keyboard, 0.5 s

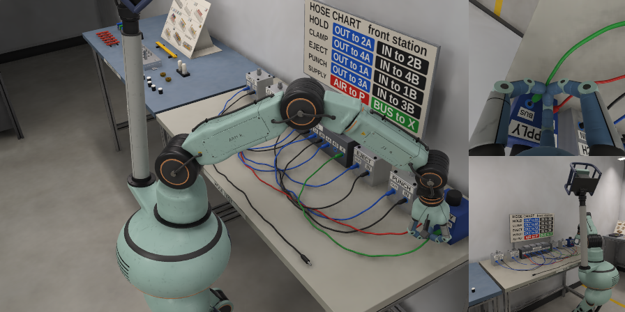R 468 959 978, 16 98 11, -55 0 84, 0, tips 0 -10 134, 7 4 133, -3 4 133. Base. Camera 1004, -4 56 83, 100 7 0

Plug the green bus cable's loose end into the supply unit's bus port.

> d9 f4 w6 i1 e1 l2
